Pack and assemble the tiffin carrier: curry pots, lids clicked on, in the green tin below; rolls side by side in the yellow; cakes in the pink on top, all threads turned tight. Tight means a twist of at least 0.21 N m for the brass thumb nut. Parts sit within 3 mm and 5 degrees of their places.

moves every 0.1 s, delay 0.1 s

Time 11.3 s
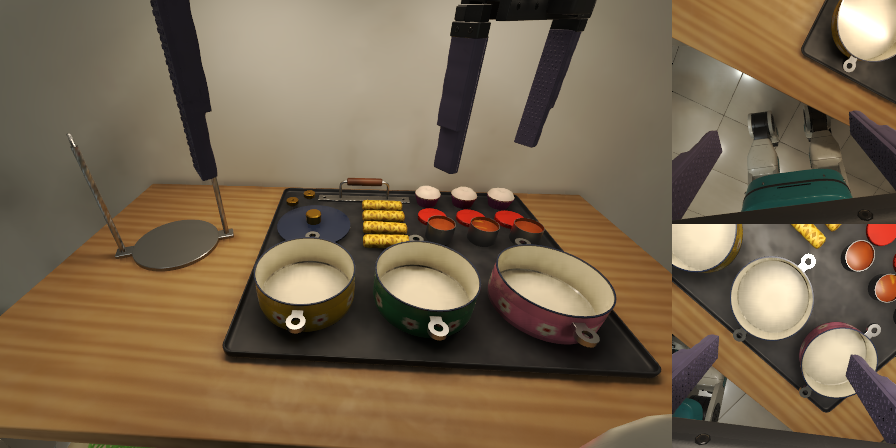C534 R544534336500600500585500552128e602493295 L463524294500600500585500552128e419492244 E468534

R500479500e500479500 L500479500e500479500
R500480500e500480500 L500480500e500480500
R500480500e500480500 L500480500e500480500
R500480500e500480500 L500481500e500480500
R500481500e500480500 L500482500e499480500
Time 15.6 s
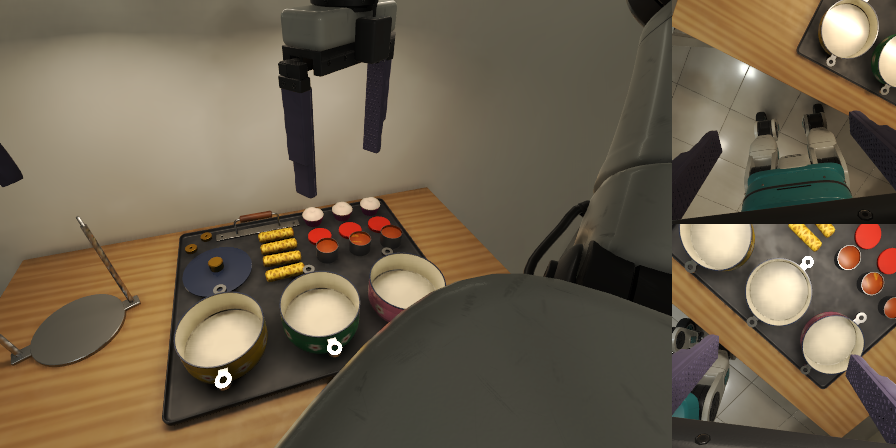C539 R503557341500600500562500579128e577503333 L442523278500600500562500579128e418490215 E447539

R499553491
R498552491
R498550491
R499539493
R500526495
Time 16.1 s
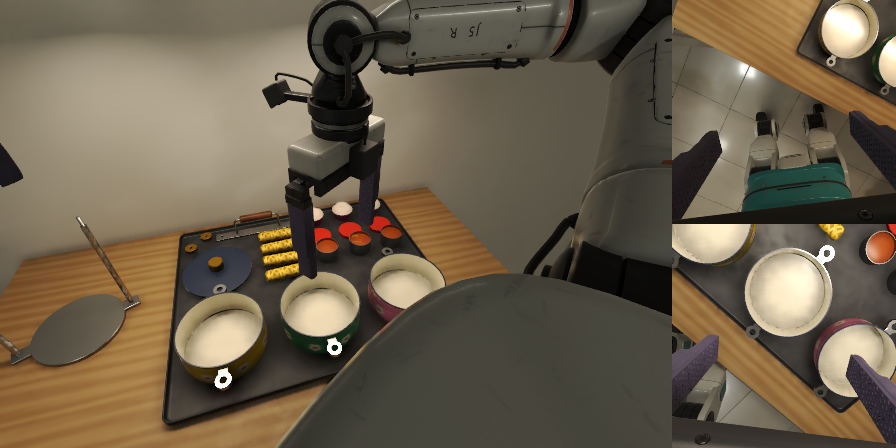C539 R502585336500600500562500579128e577512337 L442523278500600500562500579128e418490215 E447539

R500513498
hold
hold
hold
hold
R500500500
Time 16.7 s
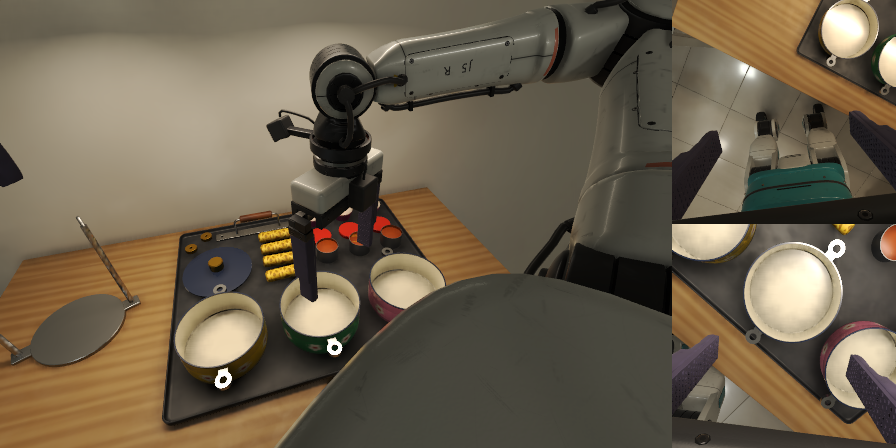C539 R502590336500600500562500579128e577513338 L442523278500600500562500579128e418490215 E447539

R499500499
R499501497498502501500
R498501495497505501500
R496501492495508502500
R495501488493510503500e503502499
R494501485492512503500
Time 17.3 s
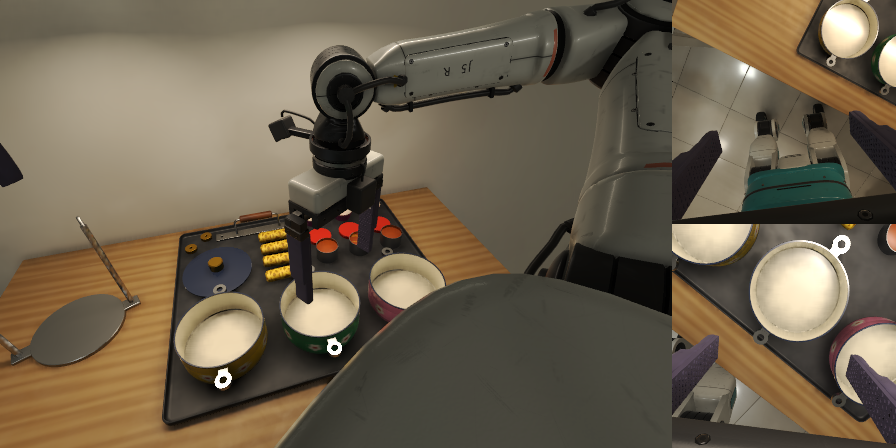C539 R501591333497600494568506573128e578514338 L442523278500600500562500579128e418490215 E447539

R492501483490515503500
R490500480488517504500e504505499
R487498479486520504500e505505499
R485495477483522503500e505508500
R483493476481525503500e506509499
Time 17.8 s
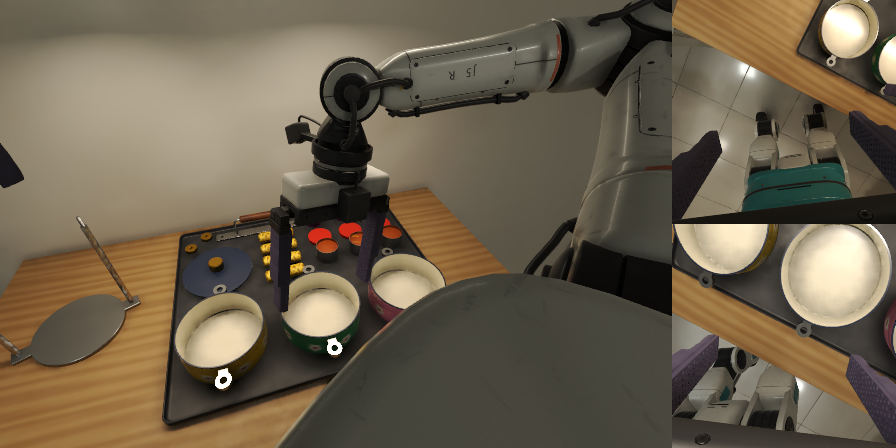C539 R495590323485596475586525544128e580517338 L442524278500600500562500579128e418490215 E447539

R480491475479527502500e506509499
R478487475477528501500e506509499
R476483478474530500500e506511499
R473479480471532499500e506512499
R471476483468533497500
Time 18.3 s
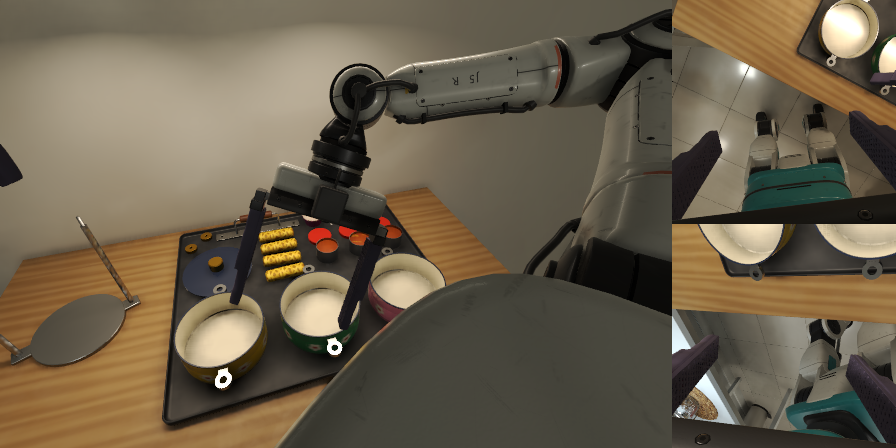C539 R483583310463578450593532480128e583522337 L442523278500600500562500579128e418490215 E447539

R470472487465533495500
R469469493462533493500
R468467499459533491500
R468467506456532490500e503514500
R468468513453531489500e501517501
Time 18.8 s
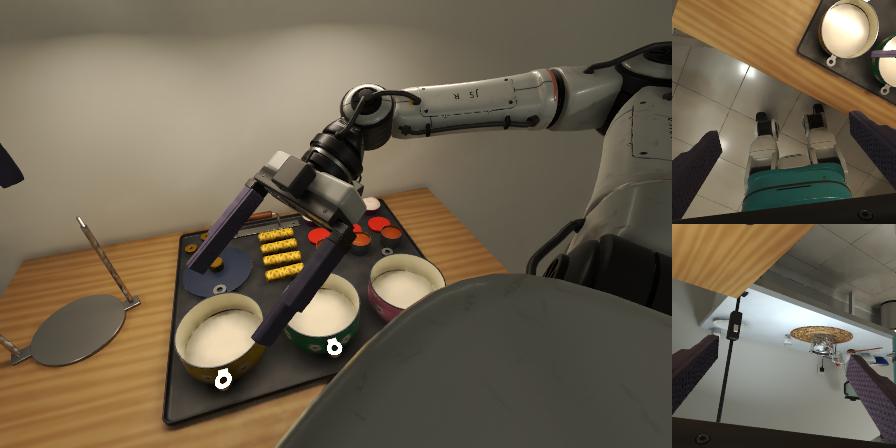C539 R467567306434544439560482422128e585529337 L442524278500600500562500579128e418490215 E447539

R469469520450529488500e500518502
R471473527447528486500e500518502
R473479533444526486500e500517500
R475485537441524486500
R478493540439522485500
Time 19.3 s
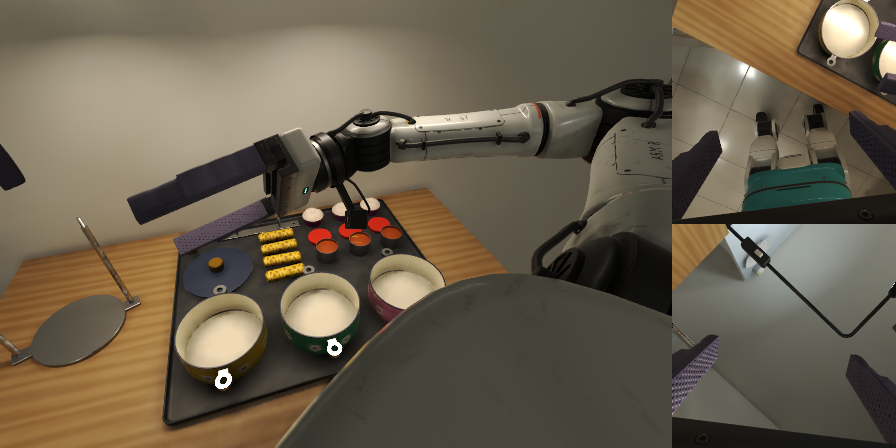C539 R451552320411508455510407464128e585538338 L442524278500600500562500579128e418490215 E447539

R480502542438521485500e496514503
R482511542437519485500e495513503
R484519539436517485500
R486529535435517485500
R488537530436517485500
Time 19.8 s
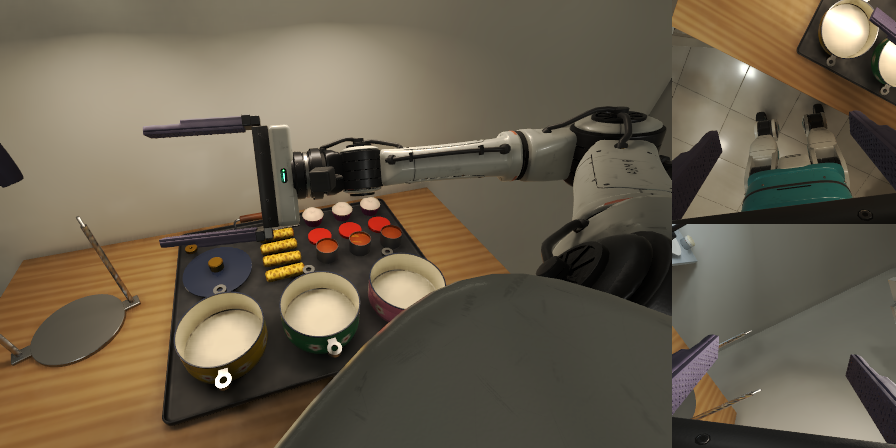C539 R442558341401500488491434575128e582546339 L442523278500600500562500579128e418490215 E447539

R490544524437517485500
R493548518438518485500
R497552511440519483500
R501553504443520480500e487507505
R505548499450520479500e486503506
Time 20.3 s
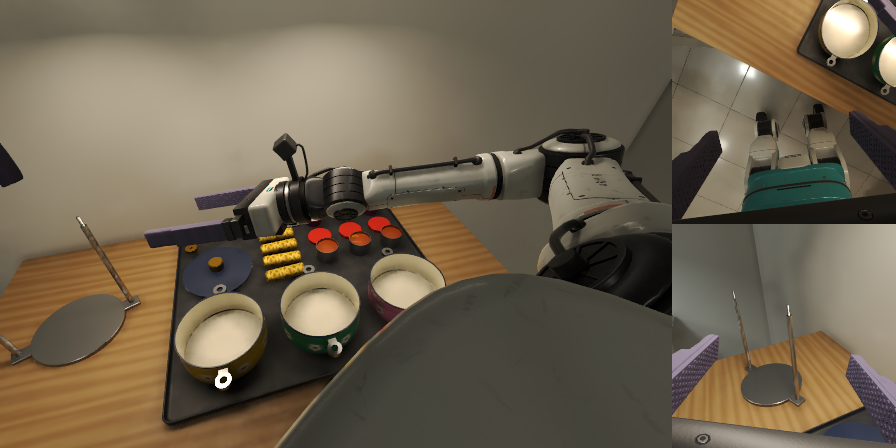C539 R438584351404529507520544587128e576552341 L442523278500600500562500579128e418490215 E447539

R511539497460519478500e487500506
R516530495469517478500e490500505
R519521495477515479500e490498505
R522514496483513480500e490495505
R525509498487512481500
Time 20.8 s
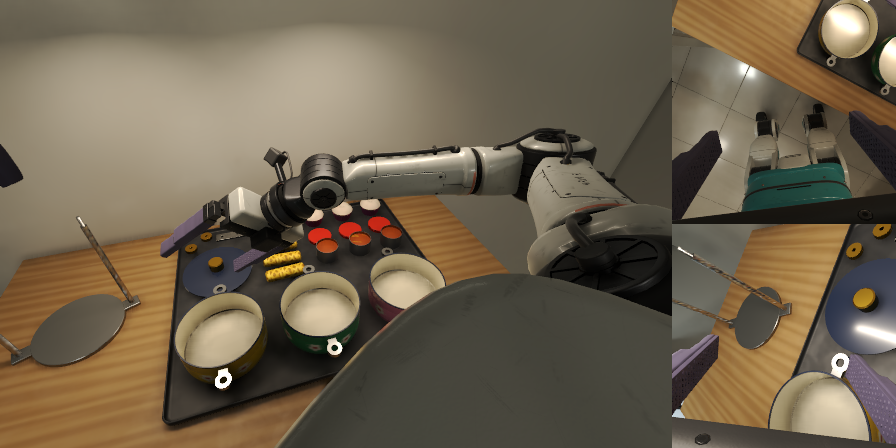C539 R446601349426567505565568534128e570551344 L442523278500600500562500579128e418490215 E447539

R527505498489511481500
R528502497491510482500
R529500496492510483500
R529498495493510483500e492493504
R529495495494509484500
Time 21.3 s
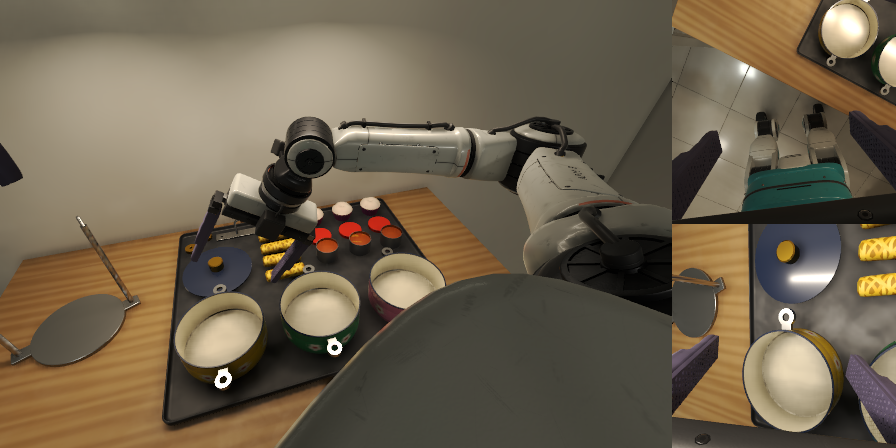C539 R461602347453588503588546506128e567549346 L442523278500600500562500579128e418490215 E447539

R529494495495509485500
R529494495496508486500
R527492495497507486500
R525491496497507487500
R523491497498506489500e495492502
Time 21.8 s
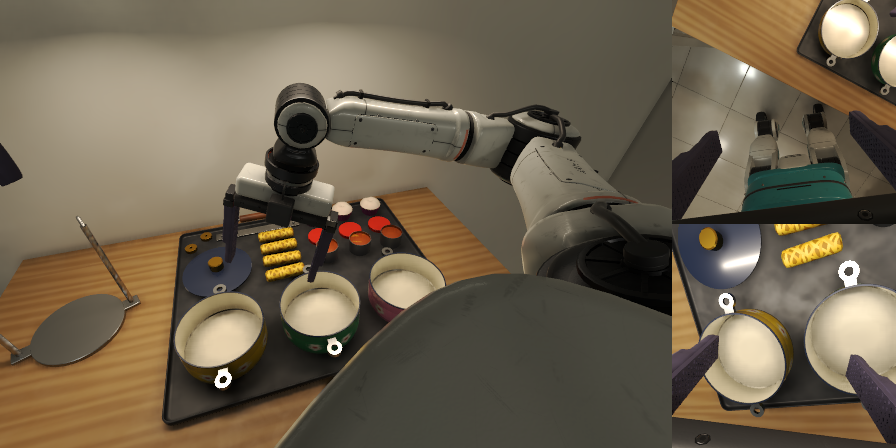C539 R476598344479598501597521488128e564547347 L442523278500600500562500579128e418490215 E447539

R522492497499505490500
R519492497499504491500
R516493498500504492500
R513494499500503494500
R510495499500502495500
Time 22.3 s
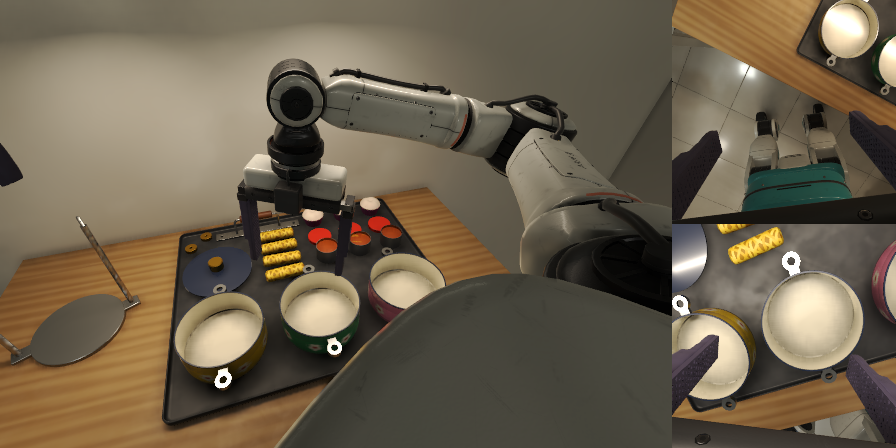C539 R487594343496600500598504479128e563544348 L442523278500600500562500579128e418490215 E447539

R508496500500502497500
R505498500500501498500
hold
hold
R500505509500500500460
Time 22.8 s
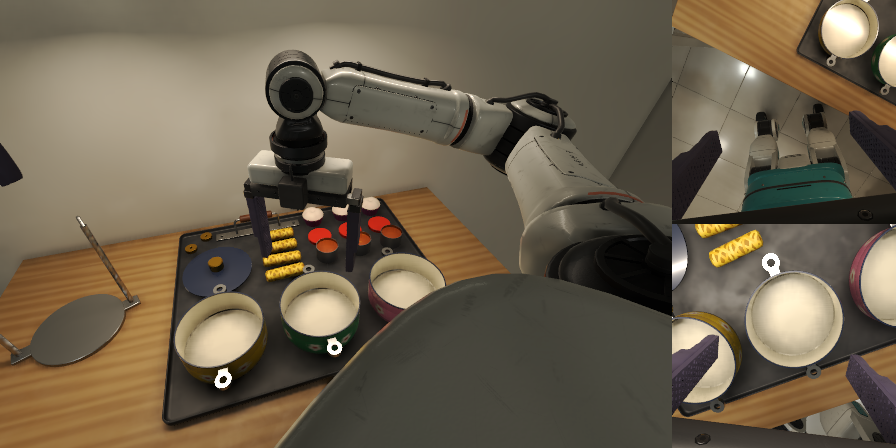C539 R490593343500600500597500477128e563544348 L442523278500600500562500579128e418490215 E447539

R501510520500500500460
R501517533500500500460
R501522542500500500500
R502524547
R501524549501500500461
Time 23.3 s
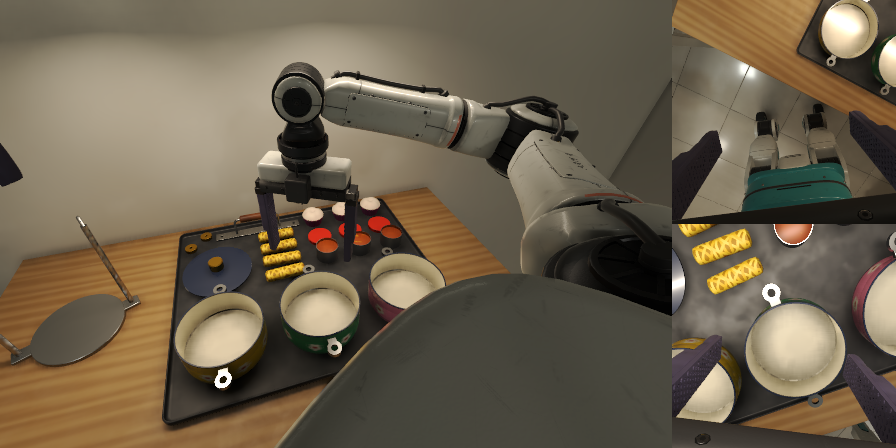C539 R490601358500600499597500477100e563546347 L442523278500600500562500579128e418490215 E447539

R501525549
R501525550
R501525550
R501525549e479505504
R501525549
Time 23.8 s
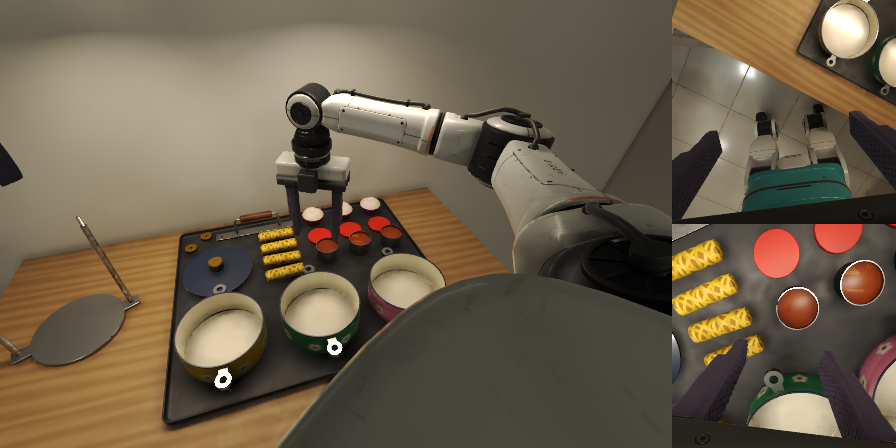C539 R491614385501600499597499477072e555550349 L442523278500600500562500579128e418490215 E447539

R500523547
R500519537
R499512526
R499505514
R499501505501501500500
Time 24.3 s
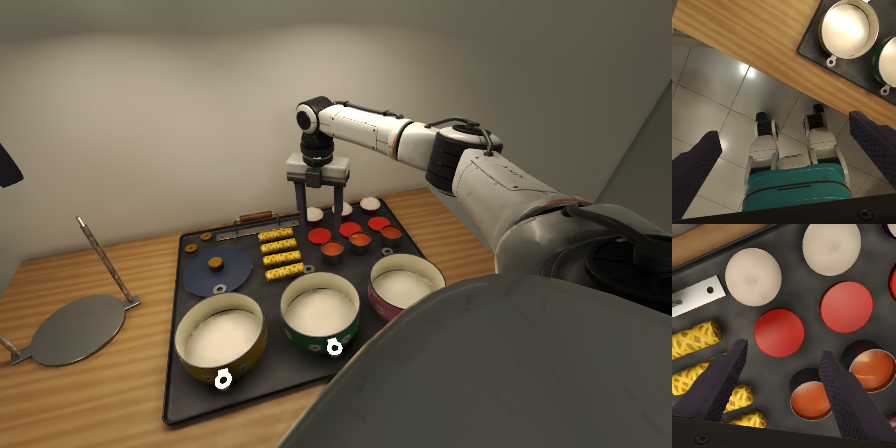C539 R492625404500600499597499477072e543553350 L442523278500600500562500579128e418490215 E447539

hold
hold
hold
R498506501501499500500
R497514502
